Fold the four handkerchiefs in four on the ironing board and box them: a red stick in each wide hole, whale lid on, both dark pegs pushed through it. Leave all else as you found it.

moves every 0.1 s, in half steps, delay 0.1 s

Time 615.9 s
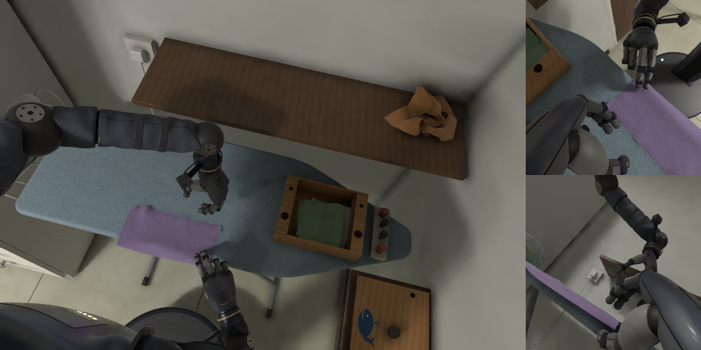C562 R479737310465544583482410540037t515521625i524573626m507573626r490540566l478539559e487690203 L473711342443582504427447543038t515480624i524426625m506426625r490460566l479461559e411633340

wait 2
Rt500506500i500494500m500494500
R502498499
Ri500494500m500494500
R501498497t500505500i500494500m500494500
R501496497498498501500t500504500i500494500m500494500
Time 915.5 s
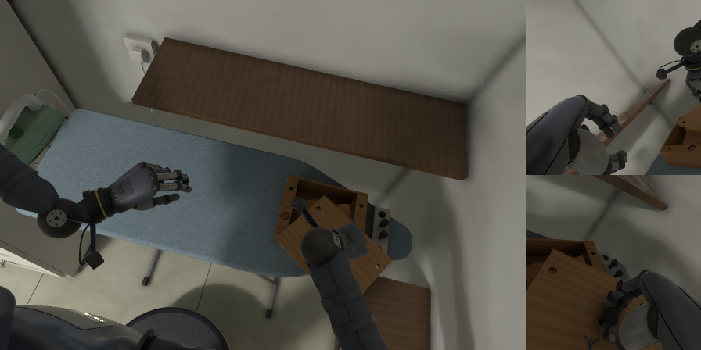C562 R560705314500600500586500552018t514530624i525562625m505563626r490543556l478542551e563662224 L469671330566567534440574469024t515473624i523433625m507434625r490460566l479461560e360623344

R494498534500472500500
R496498534500474500500
R496498534500474500500
R496500534500474500500
R497500537502474499500
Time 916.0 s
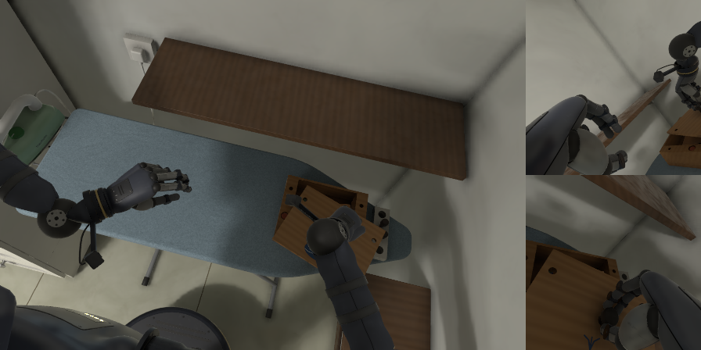C562 R559705324500600499570500572018t514530624i525562625m505563626r490543556l478542551e565662228 L469671330566567534440574469024t515473624i523433625m507434625r490460566l479461560e360623344

R498502539503474501500
R499502543501474502500
R498502546500474500500
R500506545502480499500
R502512540502488499500
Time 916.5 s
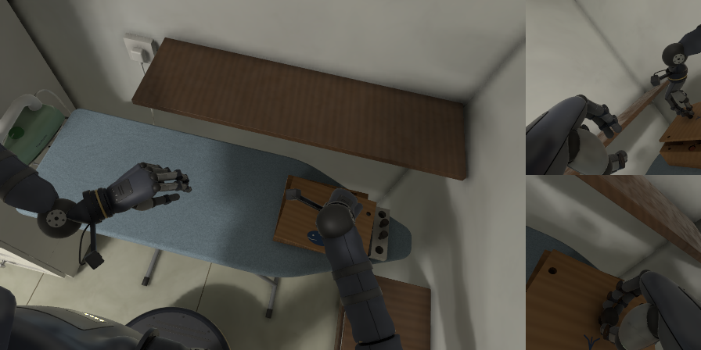C562 R559707336500600500551500586018t514530624i525562625m505563626r490543556l478542551e564664236 L469671330566567534440574469024t515473624i523433625m507434625r490460566l479461560e360623344

R503512531500492500500
R502508523500494500500
R500504511
hold
Rt505533485i495481492m500483492
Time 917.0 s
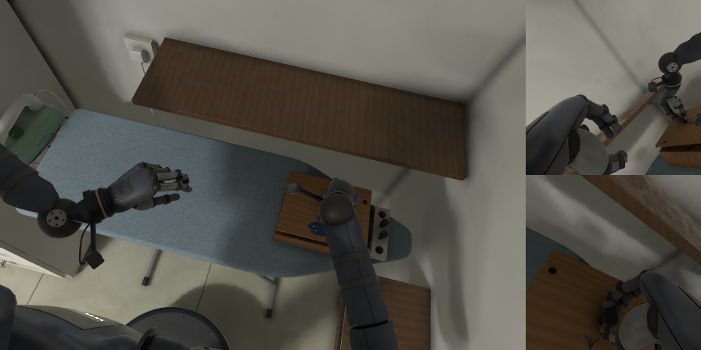C562 R559709341500600500547500588018t514530624i525562625m505563626r490543556l478542551e563667240 L470671330566567534440574469024t515473624i523433625m507434625r490460566l479461560e360623344

hold
hold
hold
R500500500502500499500
R497502499
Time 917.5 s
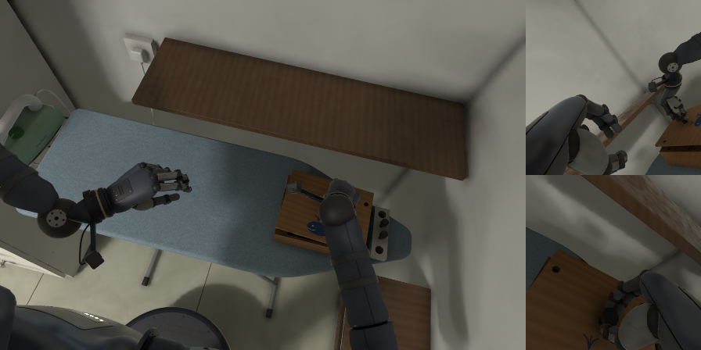C562 R559709341500600500547499588018t515530624i523563625m505563626r490543556l478542551e562667240 L469671330566567534440574469024t515473624i523433625m507434625r490460566l479461560e360623344

R497504497502500499500
R497506497504498499500
R497506499504498500500
R497506499504498500500
R497508499
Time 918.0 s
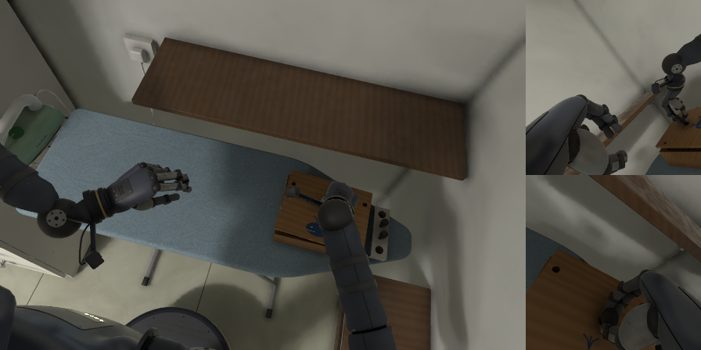C562 R559712341501600503546497589018t515530624i523563625m505563626r490543556l478542551e562667238 L469671330566567534440574469024t515473624i523433625m507434625r490460566l479461560e360623344

R499508498
R500508500
R500506500
R498504501
R497504499
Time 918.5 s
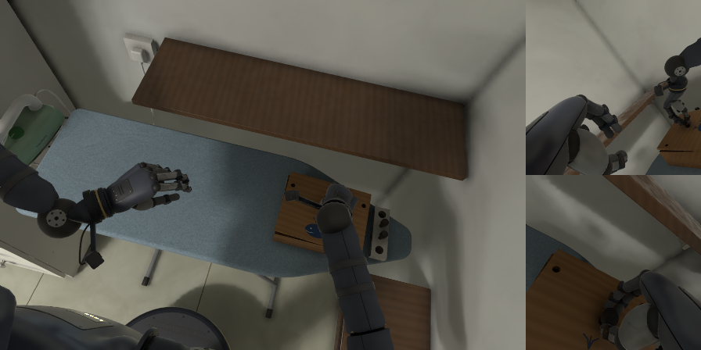C562 R559714341501600504546496589018t515530624i523563625m505563625r490543556l478542551e562668237 L469671330566567534440574469024t515473624i523433625m507434625r490460566l479461560e360623344

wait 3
Rt503533485
hold
hold
R502502499
hold
R502500499497498499500
R502500499497496499500
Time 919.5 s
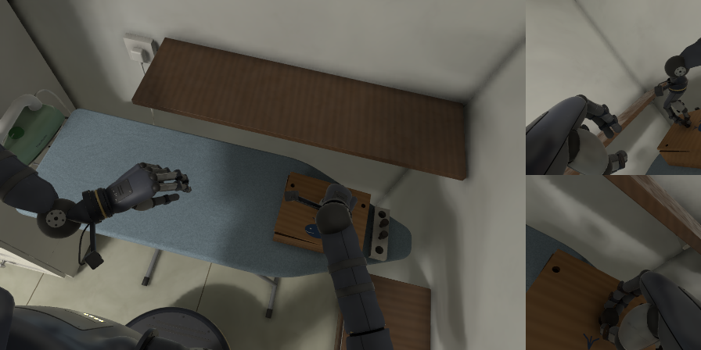C562 R558714341501600503545497589018t515530624i523563625m505563625r490543556l478542551e562668237 L469671330566567534441574469024t515473624i523433625m507434625r490460566l479461560e360623344

R502500499500496500500
hold
R499500498500496500500
hold
R500498500500498500500
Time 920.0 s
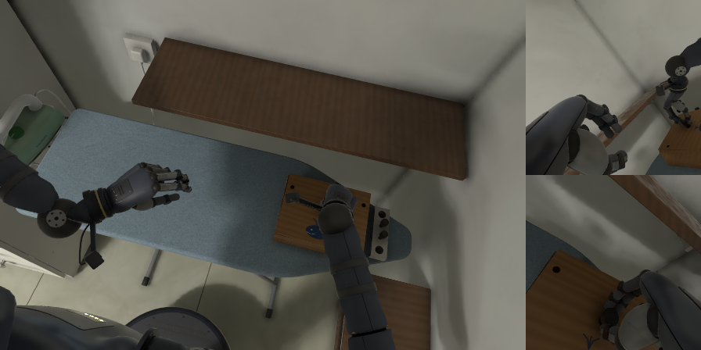C562 R559714340501600503542497590018t515530624i523563625m505563625r490543556l478542551e562667237 L470671330566567534440574469024t515473624i523433625m507434625r490460566l479461560e360623344

R498498501500498500500
hold
hold
hold
Rt502533486
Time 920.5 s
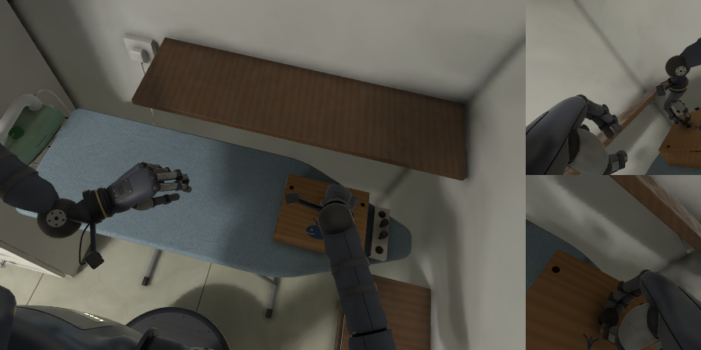C562 R559714341501600503542497591018t515530624i523563625m505563625r490543556l478542551e562667237 L469671330566567534440574469024t515473624i523433625m507434625r490460566l479461560e360623344

hold
hold
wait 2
R498498501
R498498501500502500500
R498498501
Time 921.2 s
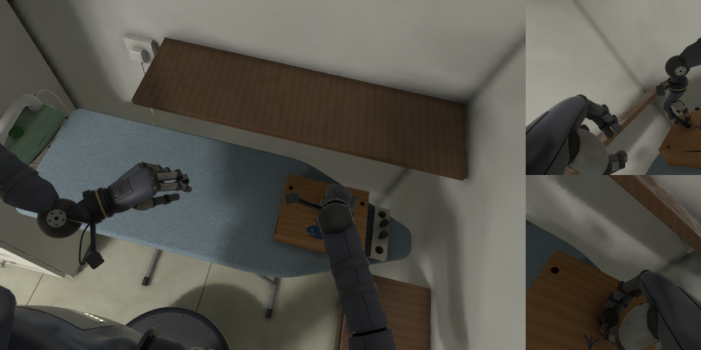C562 R558714341501600503542497591018t514530624i523563625m505563625r490543556l478542551e562668237 L469671330566567534440574469024t515473624i523433625m507434625r490460566l479461560e360623344

R498500501
R498502501
R500504500
hold
R499502498
hold
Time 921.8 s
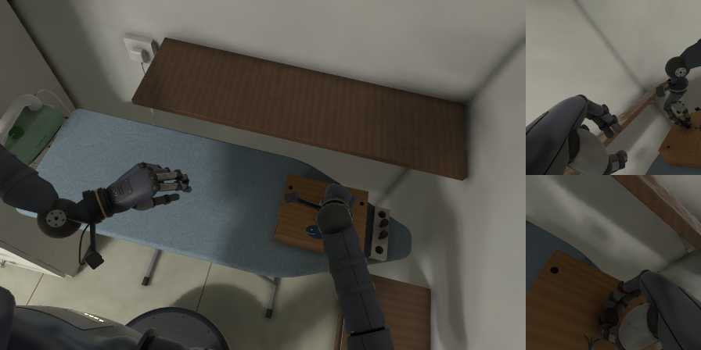C562 R558715341501600503542497590018t514530624i523563625m505563625r490543556l478542551e562668237 L469671330566567534441574469024t515473624i523433625m507434625r490460566l479461560e360623344

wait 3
R500498500
R500496500
R500496500
R500494500500502500500
hold
R500496500500502500500
hold
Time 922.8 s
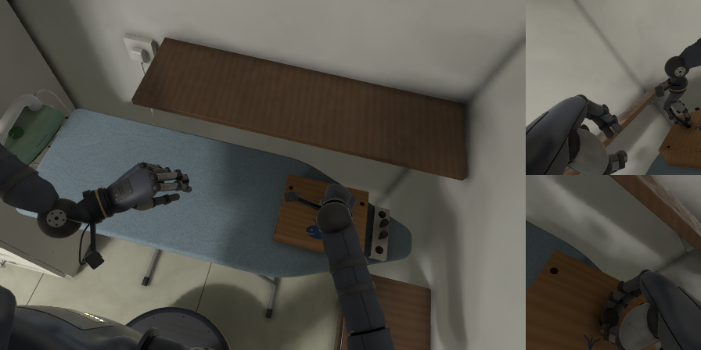C562 R558714341501600503544497590018t514530624i523563625m505563625r490543556l478542551e562668238 L469671330566567534440574469024t515473624i523433625m507434625r490460566l479461560e360623344

hold
R500500500
R500504500
hold
hold
hold
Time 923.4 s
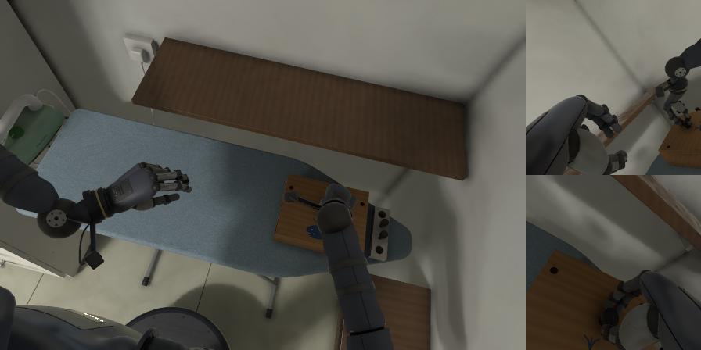C562 R558715341501600503544497590018t514530624i523563625m505563625r490543556l478542551e562668238 L469671330566567534441574469024t515473624i523433625m507434625r490460566l479461560e360623344

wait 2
R497502499t502518495i499490497m500491497
Rt500499500i500499500m500499500
Rt500499500i500502500m500501500
Rt500498500i499503500m500503500
Rt500497500i499504500m500504500
Rt500493500i500508500m500508500r500499502l500499501
Rt501494500m501507500r501497503l501497503
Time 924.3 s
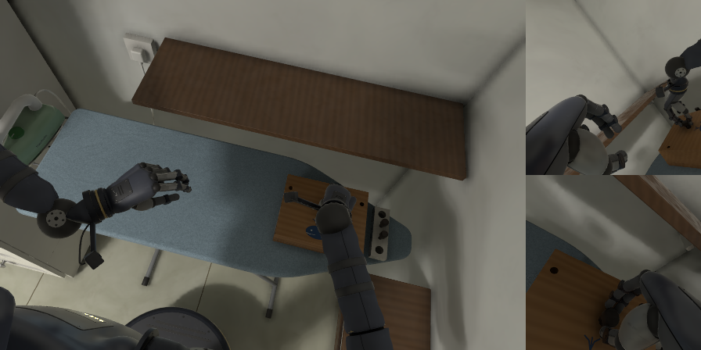C562 R558715341501600503544497590026t514526624i523567626m505567626r490543556l478542551e561668238 L469671330566567534440574469024t515473624i523433625m507434625r490460566l479461560e360623344

Rt501496500i501504500m501504500r500498506l500499504
Rt501499500r500499504l501499503
Rm501500499r500500503l501500506
Rr500500502
Rt500501500r500500502
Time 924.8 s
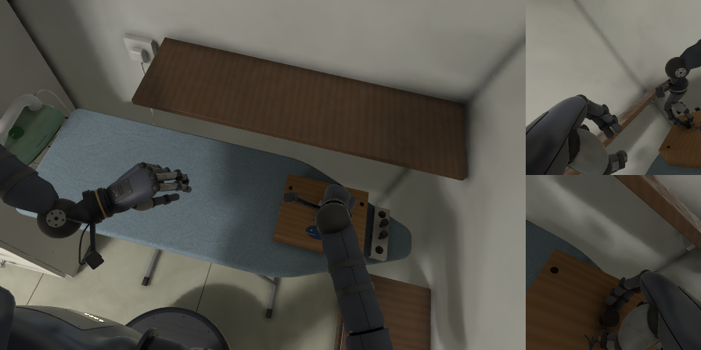C562 R558715341501600503544497590036t515521624i524572626m506572625r490540562l479539557e561668238 L469671330566567534441574469024t515473624i523433625m507434625r490460566l479461560e360623344

Rr500500502
Rr500500502
Rr500500502
Rr500500502
R500494500
R500484500
R502472499500502500500
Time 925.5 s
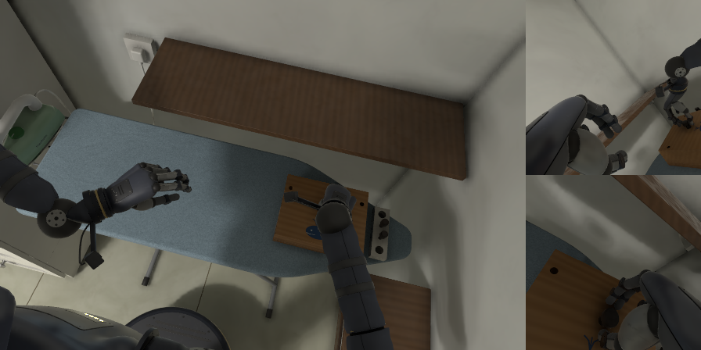C562 R558713341501600503544497590036t515522624i524572626m507572625r490540566l479540559e562668238 L469671330566567534440574469024t515473624i523433625m507434625r490460566l479461560e360623344

R506464498500504500500
R511468496500510500500
R519482493500522500500
R529492491498530501500
R538496488498532501500e501498504
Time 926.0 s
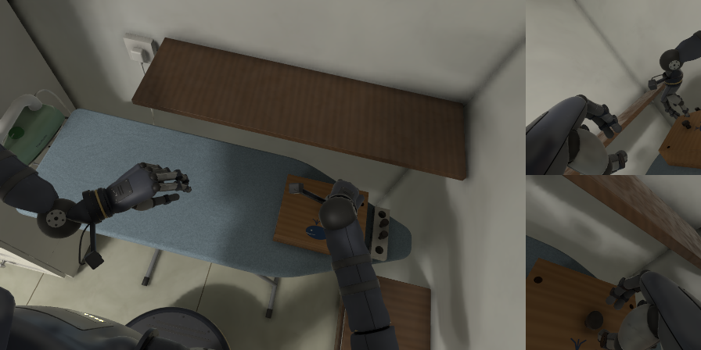C562 R562707339501600502557497582036t515522624i524572626m507572625r490540566l479540559e563667238 L469671330566567534441574469024t515473624i523433625m507434625r490460566l479461560e360623344

R546498485498530501500
R549498482498528501500
R551498481498528501500
R551498481498530501500
R549500482498530501500
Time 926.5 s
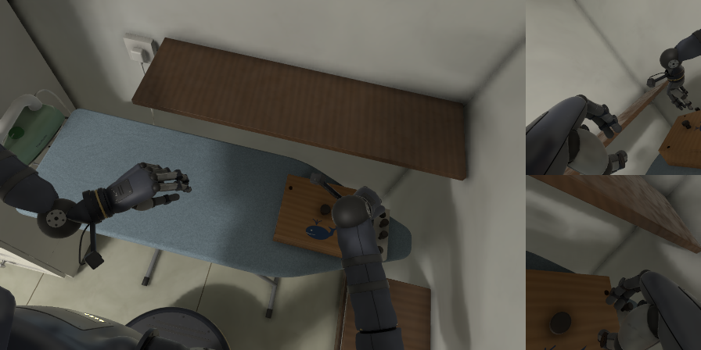C562 R576706335500600501578499563036t515522624i524572626m507572625r490540566l479540559e563666238 L469671330566567534440574469024t515473624i523433625m507434625r490460566l479461560e360623344

R549502484498528501500
R549504484500526500500
R548508484500526500500
R548512484499526498500
R548516486499524498500
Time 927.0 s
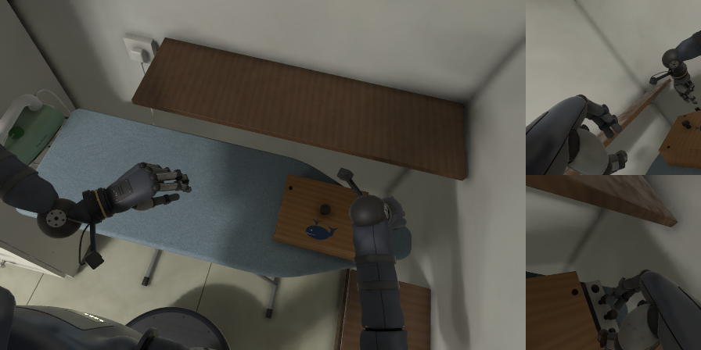C562 R589708330500600500591500541036t515522624i524572626m507572625r490540566l479540559e563666239 L469671330566567534440574469024t515473624i523433625m507434625r490460566l479461560e360623344

R546520487500524500500
R543524488500526500500
R533530490500524500500
R521532492499514498500
R512528498499506498500
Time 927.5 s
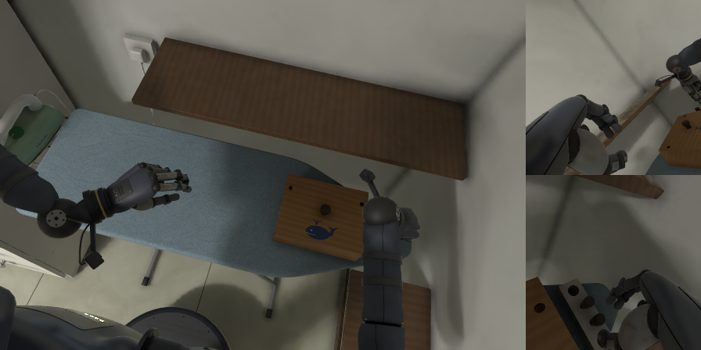C562 R599715327500600500598500522036t515522624i524572626m507572625r490540566l479540559e561669241 L469671330566567534440574469024t515473624i523433625m507434625r490460566l479461560e360623344

R504524499
R500516500
hold
R500500500
hold
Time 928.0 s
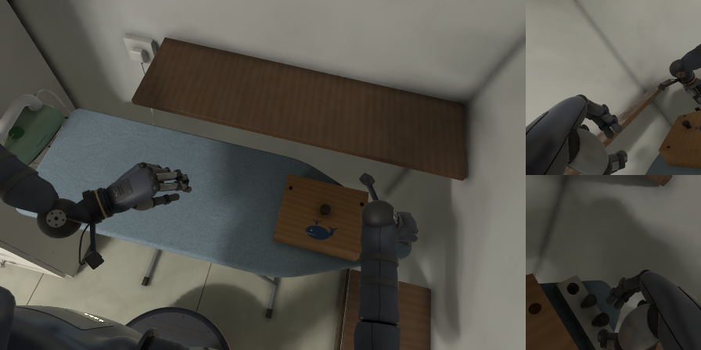C562 R600719327500600500598500521036t515522624i524572626m507572625r490540566l479540559e560671242 L469671330566567534440574469024t515473624i523433625m507434625r490460566l479461560e360623344

hold
R500506500
R502512499
R500516500
R500516500
R500516500
R500514500
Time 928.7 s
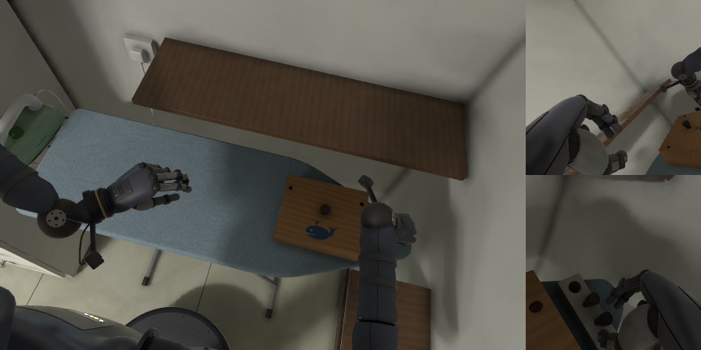C562 R600723327500600500598500521036t515522624i524572626m507572625r490540566l479540559e559672242 L469671330566567534440574469024t515473624i523433625m507434625r490460566l479461560e360623344

R500508500
Re505494496
hold
hold
Rt500504500i500495500m500496500
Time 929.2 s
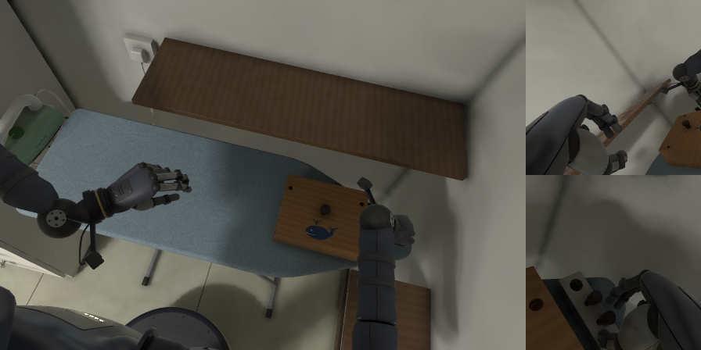C562 R600724327500600500598500521036t515522624i524572626m507572625r490540566l479540559e559672242 L469671330566567534440574469024t515473624i523433625m507434625r490460566l479461560e360623344

Rt500505500
Rt500505500i500494500m500496500
Rt500505500i500494500m500496500
Rt500504500i500494500m500496500
Rt500504500i500494500m500496500
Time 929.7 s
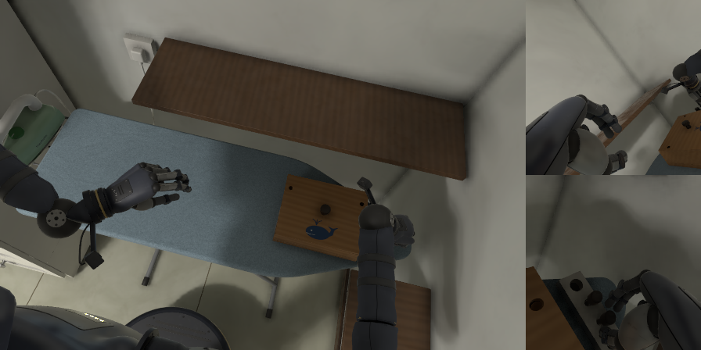C562 R600724327500600500598500521023t515528624i524564626m507567625r490540566l479540559e559672242 L469671330566567534441574469024t515473624i523433625m507434625r490460566l479461560e360623344

Rt500504500i500494500m500496500
Rt500504500i500494500m500496500
Rt500499500i500499500m500496501
Rm500496500
Rt501500500m500495500
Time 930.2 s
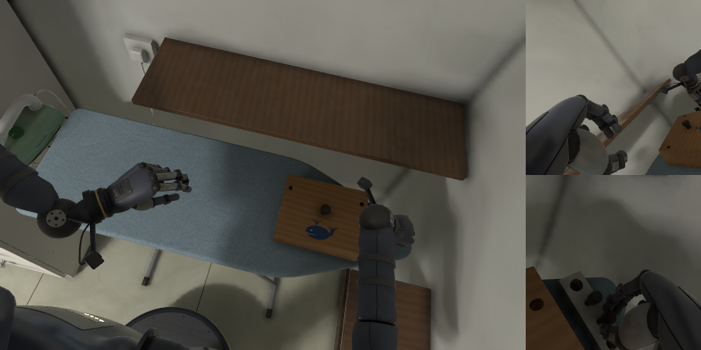C562 R600724327500600500598500521015t514530625i524559626m507561626r490540566l479540559e559672242 L469671330566567534441574469024t515473624i523433625m507434625r490460566l479461560e360623344

Rm500494500
Rt500503499i500497499m500499499
Rt501513497i499493498m499497498r500500499l500500499
Rt501522493i498489497m499493496r500500497l500500497
Rt502522492i498489496m499491495
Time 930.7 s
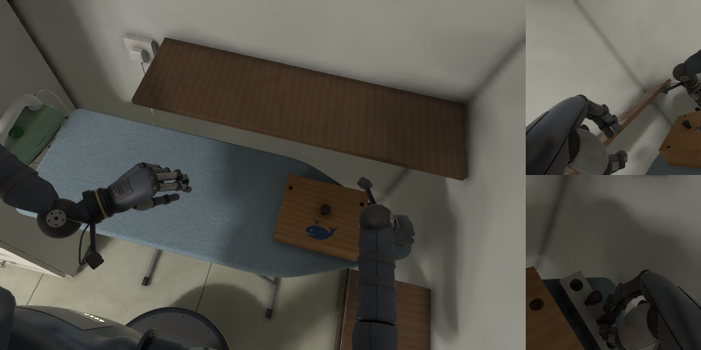C562 R600724327500600500598500521012t515531624i524558626m506558625r490540565l479540559e559672242 L469671330566567534441574469024t515473624i523433625m507434625r490460566l479461560e360623344

Rt502519493m500491496r500500497
Rt502519493i498488495m500490495r500500497l501501498
Rl501501498
Ri497489496m499490496r500500497l501501498
Rt502520493r500500497l500500498
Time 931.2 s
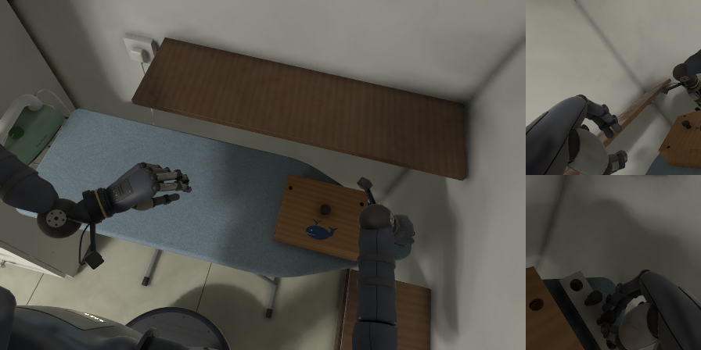C562 R600724327500600500598500521011t514532624i525557625m507558625r490540561l479540555e559672242 L469671330566567534440574469024t515473624i523433625m507434625r490460566l479461560e360623344

hold
Rr500501497l500500498
hold
hold
Rr499501499l500501499
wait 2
R499486498i497488496r500502499
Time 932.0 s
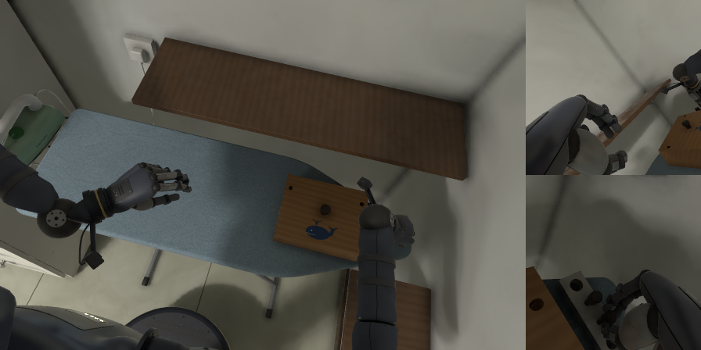C562 R600724327500600500598500521011t514532624i524558626m506558625r490541556l478542552e559672242 L469671330566567534441574469024t515473624i523433625m507434625r490460566l479461560e360623344

R499470498
R498456501
R498448501501500502500
R494440502
R486438507
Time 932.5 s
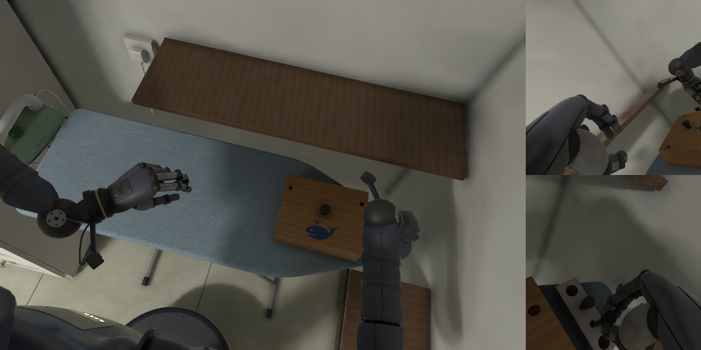C562 R600714327500600500598500521011t514532624i523558626m506558625r490543556l478542551e562668241 L469671330566567534441574469024t515473624i523433625m507434625r490460566l479461560e360623344

R473446512500494500500
R460458519500488500500
R449468523500486500500
R443476525500486500500
R442486528500488500500
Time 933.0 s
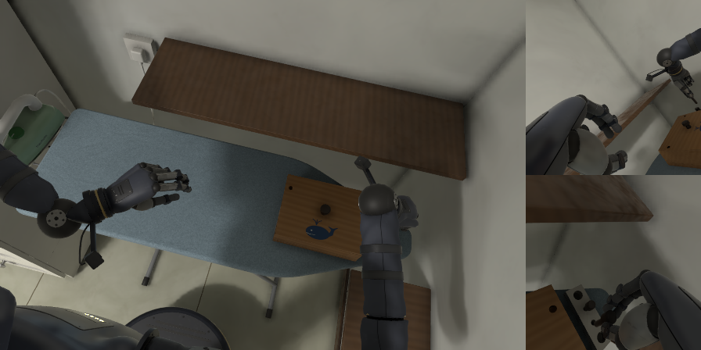C562 R590702332500600501596500529011t514532624i523558626m506558625r490543556l478542551e562667244 L469671330566567534441574469024t515473624i523433625m507434625r490460566l479461560e360623344

R443492530500488500500
R443496530500486500500
R443498530500486500500e490508525
R441500531500488500500e489508528
R443500530500488500500
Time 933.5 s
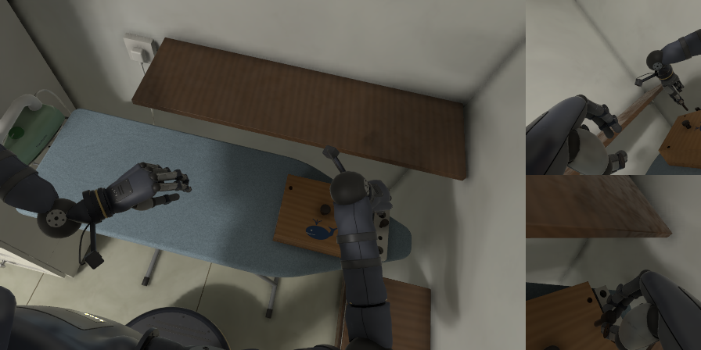C562 R574700340500600500591500541011t514532624i523558626m506558625r490543556l478542551e559670251 L469671330566567534441574469024t515473624i523433625m507434625r490460566l479461560e360623344

R441500531501488502500
R443500530501488502500
R443500530500486500500
R441500531500486500500
R442500528500490500500
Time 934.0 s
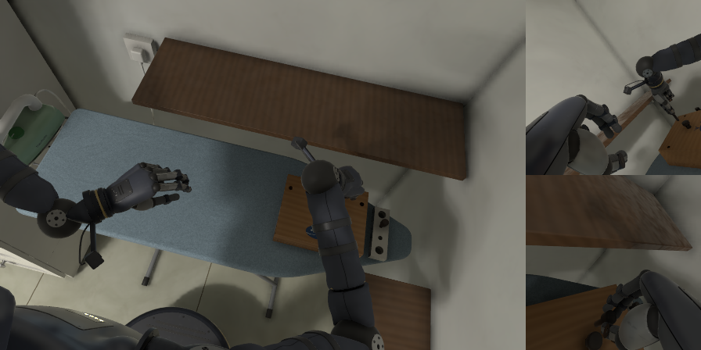C562 R558700348500600500586500552011t514532624i523558626m506558625r490543556l478542551e554674260 L469671330566567534440574469024t515473624i523433625m507434625r490460566l479461560e360623344

R442502528500492500500
R440508527500490500500
R443512525500490500500
R452516525500492500500
R461516521500494500500
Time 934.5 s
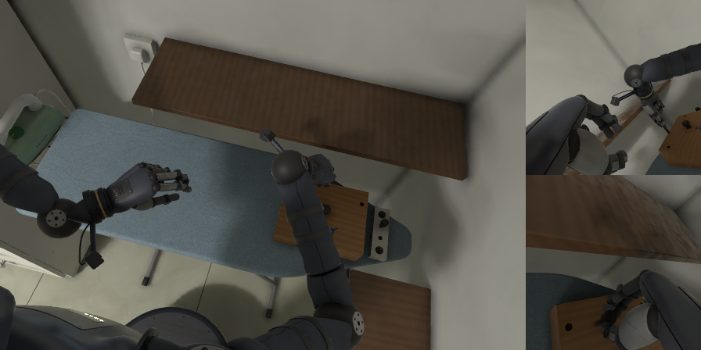C562 R542702356500600500581500559011t514532624i523558626m506558625r490543556l478542551e547678268 L469671330566567534441574469024t515473624i523433625m507434625r490460566l479461560e360623344

R476516515
R486516509
R495512504t502519494i498487495
hold
hold
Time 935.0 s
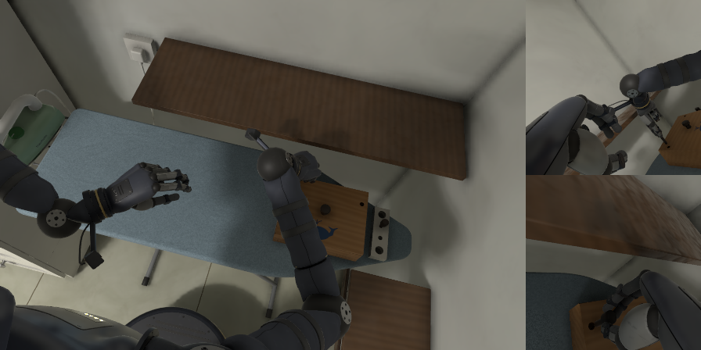C562 R538706359500600500580500560011t514532624i524558626m506557625r490543556l478542551e544679270 L469671330566567534441574469024t515473624i523433625m507434625r490460566l479461560e360623344

hold
hold
R498500501e506496500
R498502501
R498504501
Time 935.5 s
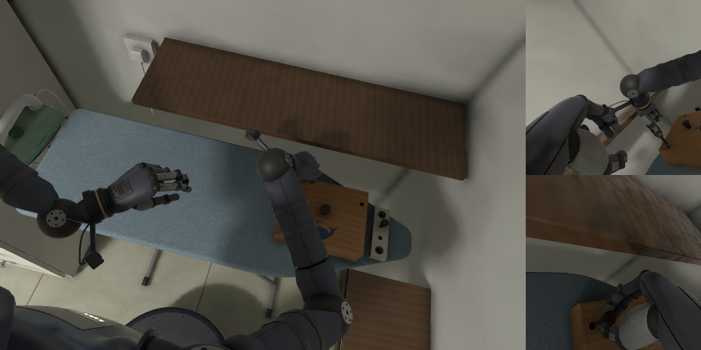C562 R537706359500600500580500561011t514532624i524557626m506557625r490543556l478542551e545679270 L469671330566567534441574469024t515473624i523433625m507434625r490460566l479461560e360623344

R497506499
R496506500
R497506499
R500508500
R500510500
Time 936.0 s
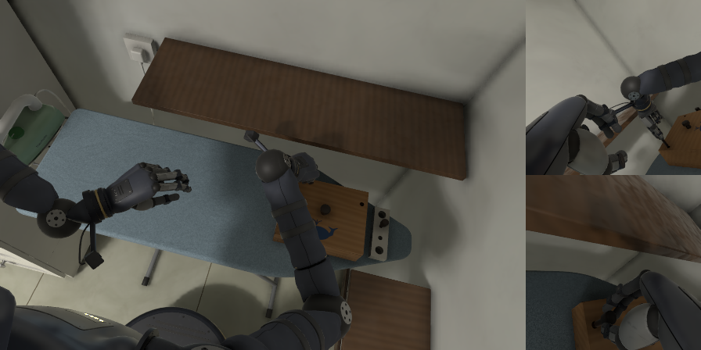C562 R537708359500600500580500560011t514532624i524557626m506557625r490543556l478542551e545680270 L469671330566567534441574469024t515473624i523433625m507434625r490460566l479461560e360623344

R498510501
R500508500
R500508500
R500508500
R500508500
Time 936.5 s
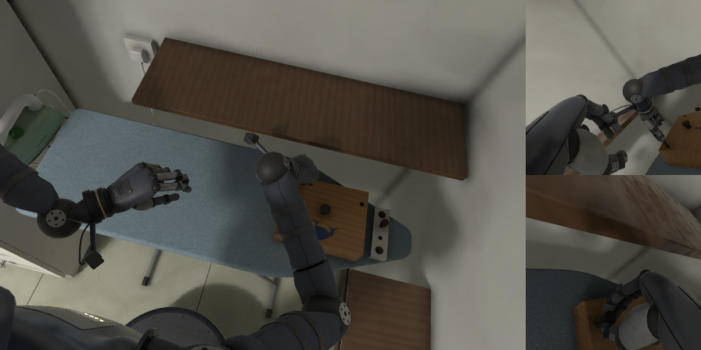C562 R537710359500600500580500560011t514532624i524557626m506557625r490543556l478542551e544680269 L469671330566567534441574469024t515473624i523433625m507434625r490460566l479461560e360623344

R500508500
R500510500
R499512498t503521493i497487494
R499510498t503520494i497488495
R500508500
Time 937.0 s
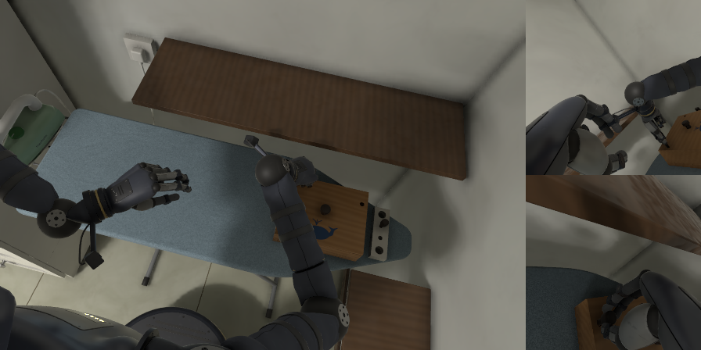C562 R537713359500600500580500560011t514531624i524557625m506557625r490543556l478542551e544681269 L469671330566567534440574469024t515473624i523433625m507434625r490460566l479461560e360623344

R500508500
R498508501
R500508500
R500510500
R500508500
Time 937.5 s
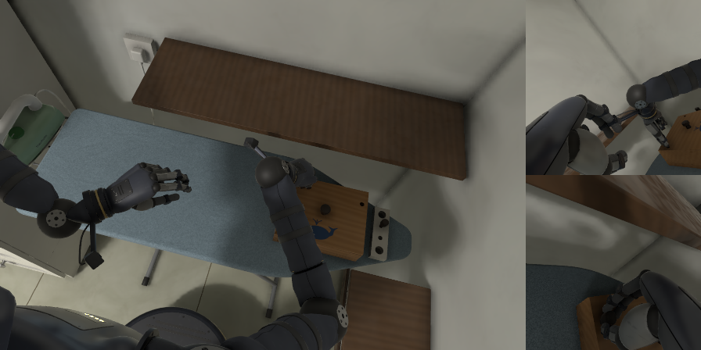C562 R537715359500600500580500560011t514531625i523557625m506557625r490543556l478542551e543682268 L469671330566567534440574469024t515473624i523433625m507434625r490460566l479461560e360623344

R500506500
R500504500
R498504501
hold
hold
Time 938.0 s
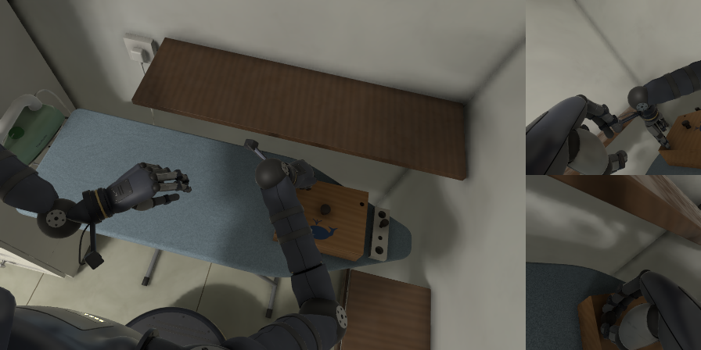C562 R537717359500600500580500560011t514531625i523557625m506557625r490543556l478542551e543682268 L469671330566567534440574469024t515473624i523433625m507434625r490460566l479461560e360623344

Rt503521493
hold
Rt503522492i498487495
Rt504525491i498486494m500490495
Rt504527490i497485494m500488494
Rt503520493i497488495m500491495l500500499
Rt504523492i496487495m500490495
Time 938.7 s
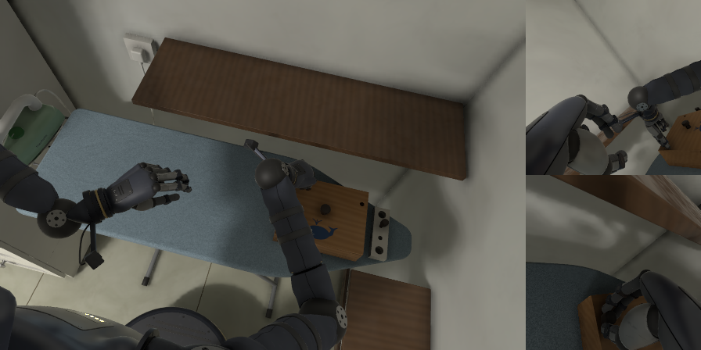C562 R537717359500600500580500560010t514532624i524557625m506558625r490543556l478542551e543682268 L470671330566567534440574469024t515473624i523433625m507434625r490460566l479461560e360623344

R500502500t504527490i496485494m499488494
R500506500t503520493i497488495m499491495
R499508498t504522492i498486494m499489495
R499508498t504520494i499487495m500490496
R500510500t504522492i498486494m500489495
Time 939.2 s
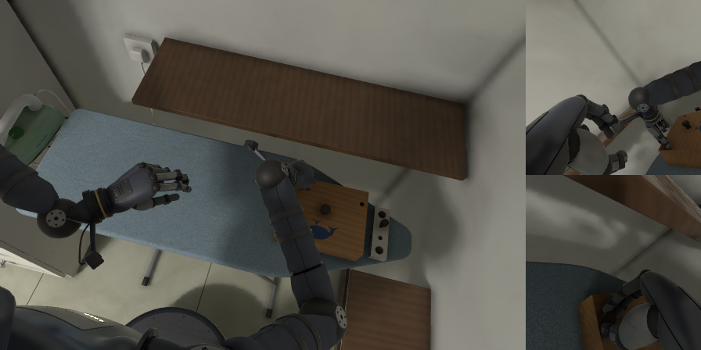C562 R537717359500600500580500560010t514532624i524557625m506558625r490543556l478542550e543682268 L469671330566567534441574469024t515473624i523433625m507434625r490460566l479461560e360623344

R500512500t504525491i496485494m500488494
Rt504528489i496484493m499487493
R500514500
hold
R499514498i495484493
